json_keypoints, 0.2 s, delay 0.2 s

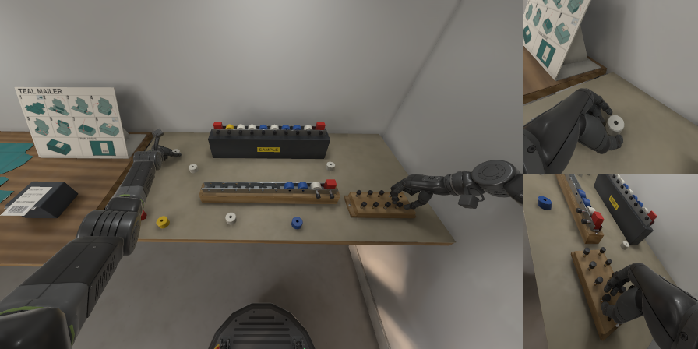R 445 -469 66, -3 4 -100, 77 63 0, 18, tips 15 30 124, 24 62 125, 6 64 125, -10 40 66, -21 39 59. L 755 405 25, 64 -38 -67, -51 -86 0, 28, tips 15 -17 125, 14 -76 126, 7 -43 74, -10 -40 66, -21 -39 59. Base. Head 0 45. Camera 92 -2 586, 68 0 -73, 0 -100 0
{"right": {"points": [449.1, -474.5, 186.0, 430.3, -481.6, 66.2, 459.9, -457.3, 66.2], "thumb": [15.0, 29.8, 123.9], "index": [23.5, 62.4, 125.4], "middle": [6.1, 63.9, 124.8], "ring": [-9.8, 39.8, 65.7], "little": [-21.5, 39.2, 59.3]}, "left": {"points": [678.2, 450.6, 105.0, 742.8, 384.8, 24.6, 767.2, 425.9, 24.8], "thumb": [14.8, -16.7, 124.6], "index": [14.5, -75.7, 125.5], "middle": [6.6, -43.2, 73.6], "ring": [-9.7, -40.4, 66.3], "little": [-21.4, -39.2, 59.3]}, "base": [0.0, 0.0, 0.000], "head": [-0.001, 0.783]}

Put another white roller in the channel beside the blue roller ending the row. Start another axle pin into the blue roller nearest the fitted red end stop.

{"right": {"points": [448.7, -474.4, 182.2, 434.3, -477.8, 62.3, 455.3, -460.8, 62.3], "thumb": [15.1, 34.9, 124.6], "index": [23.5, 56.1, 125.5], "middle": [6.1, 56.7, 125.5], "ring": [-9.9, 39.7, 65.5], "little": [-21.1, 39.2, 59.5]}, "left": {"points": [678.0, 449.7, 96.8, 745.7, 389.0, 16.4, 764.0, 419.9, 16.6], "thumb": [14.8, -24.3, 124.7], "index": [14.6, -65.7, 125.6], "middle": [6.6, -43.2, 73.7], "ring": [-9.8, -40.3, 65.4], "little": [-21.4, -39.3, 59.1]}, "base": [0.0, 0.1, 0.000]}
